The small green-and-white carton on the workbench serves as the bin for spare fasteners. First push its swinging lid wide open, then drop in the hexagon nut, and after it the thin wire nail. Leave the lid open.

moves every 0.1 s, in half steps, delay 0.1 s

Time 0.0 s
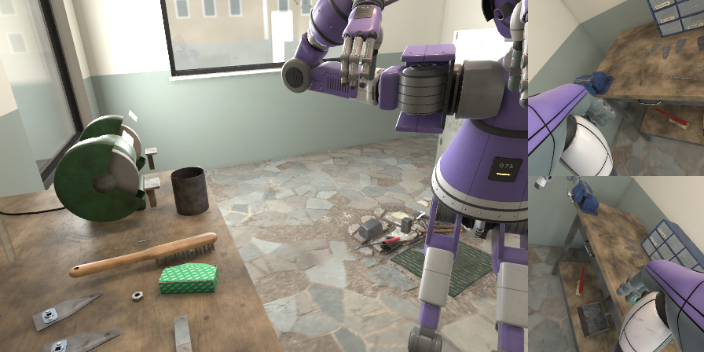C522 R550516423500600500456500410096t515488623i521606624m504606625r487607622e525517489 L576514351500600500544500590096t515512623i521394624m504394625r487393622e653481339

hold
R500506500e488510485 L500508500e491520492
R499520497e474528463 L498524499e477558477
R498538496501500498500e473544462 L498540496501500498500e466586472
R497548498e490550486 L498548496e465592474
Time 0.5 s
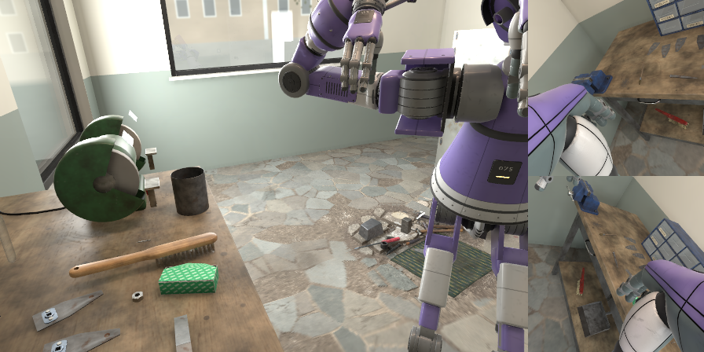C522 R550519423500600500456500410096t515488623i521606624m504606625r487607622e522520486 L576518351500600500544500590096t515512623i521394624m504394625r487393622e651487336

R499548502e505546506 L500546500e470582480
R502540504e505540506 L502538504e482560488
R501534503e501536498 L501532503e493538496
R499524502499500502500e484532474 L500522500e497528501
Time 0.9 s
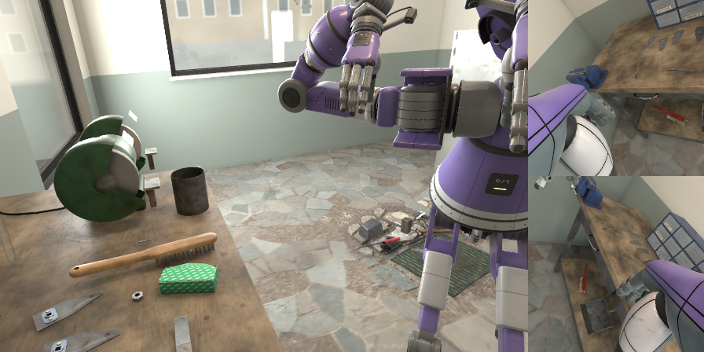C522 R550529423501600501456501410096t515488623i521606624m504606625r487607622e522530485 L576527351501600501544499590096t515512623i521394624m504394625r487393622e645504332

L501506503499500502500
hold
L502500501
hold
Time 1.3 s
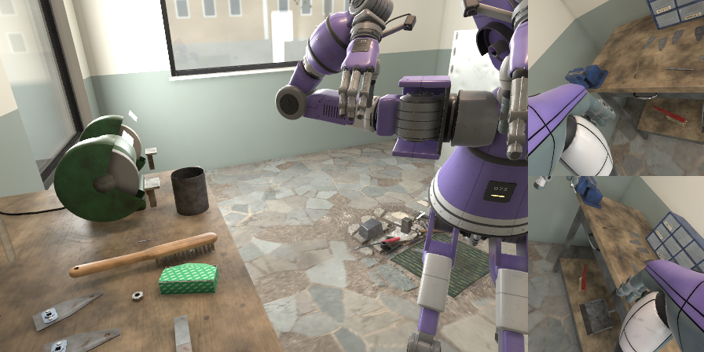C522 R550531423500600500456500410096t515488623i521606624m504606625r487607622e520534481 L576528351500600500544500590096t515512623i521394624m504394625r487393622e644507332

hold
hold
R502500501i498500500m500487500r500495501
Ri496500500m500461491r500472499
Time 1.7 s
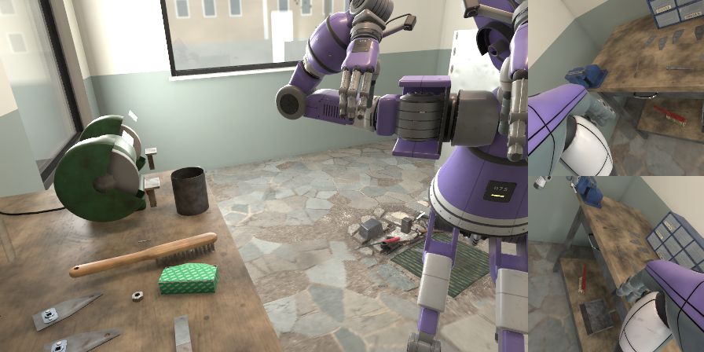C522 R550531423500600500456500410096t515488623i521606624m504606625r487607622e520534482 L576529351500600500544500590096t515512623i521394624m504394625r487393622e644507332

Ri495500500m501444468r501440477
Rm502454454r502442452
Ri498500500m502477460r505467452
Rm501494479r502492468
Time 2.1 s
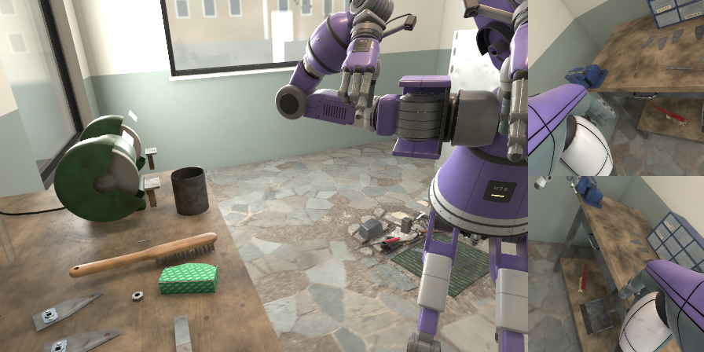C522 R550531423500600500456500410072t515488623i516604624m505546587r490542588e520534481 L576529351500600500544500590096t515512623i521394624m504394625r487393622e644507332

hold
Rr500500494
hold
R499498494498500499500
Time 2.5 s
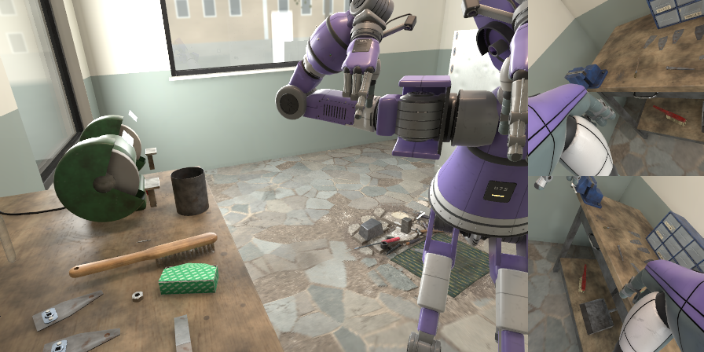C522 R550531423500600500456500410072t515488623i515605624m506543575r490540567e520534481 L576529351500600500544500590096t515512623i521394624m504394625r487393622e644507332

R497496483495502494500
R495492472490506490500e505498506
R490486462486508488500e507498514
R483482450482510483500e510494514
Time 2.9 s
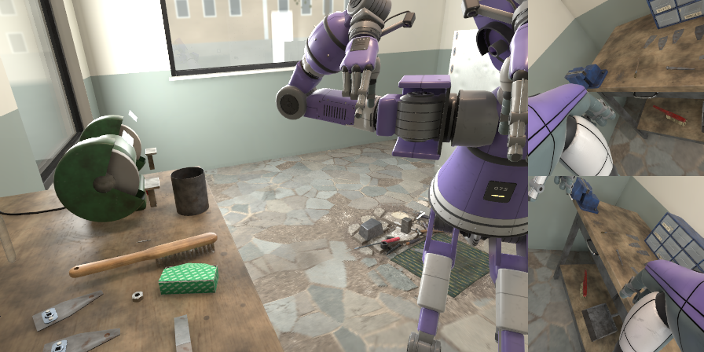C522 R549530418505600495453498412072t515488623i515606624m506543575r490540566e520534482 L576529351500600500544500590096t515512623i521394624m504394625r487393622e644507332

R474480439478514483500e512492515
R462478428474518482500e514490519
R449476422471522483500e517484521
R433476421467524485500e520482521
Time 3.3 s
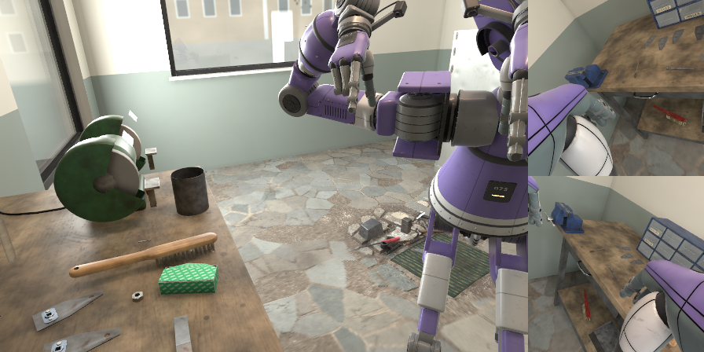C522 R543525403517596477443491419072t515488623i515606624m506543575r490540566e522532484 L576529351500600500544500590096t515512623i521394624m504394625r487393622e644507332

R418478422465526491500e520482523
R400482423465528495500e522476525
R392490431466526501500e525466520
R381496441467526506500e526460515
